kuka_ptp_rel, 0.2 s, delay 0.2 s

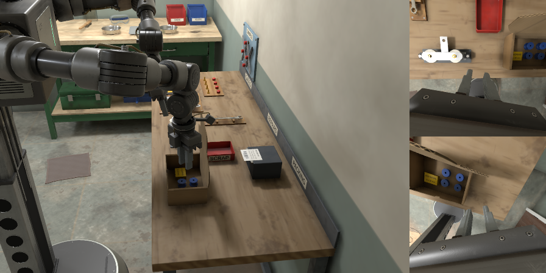R joints 96 39 -115 97 -68 2 -61, 534 -308 1063, 2 1 -100, 49 -87 0, 25. L joints 97 12 -121 107 -56 -14 -13, 504 90 1039, 22 -7 -97, -26 -97 1, 25. Torso joints 922. Base. Camera 428 -1270 1742, 15 84 -52, 99 -16 1

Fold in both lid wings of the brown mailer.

R: PTP_REL {A1 1.50, A2 -2.93, A3 -2.90, A4 -5.95, A5 1.77, A6 4.41, A7 -21.30}
L: PTP_REL {A1 0.38, A2 0.50, A3 -2.18, A4 -7.63, A5 9.10, A6 9.74, A7 -23.93}
SET_torso({t1 -1.4})
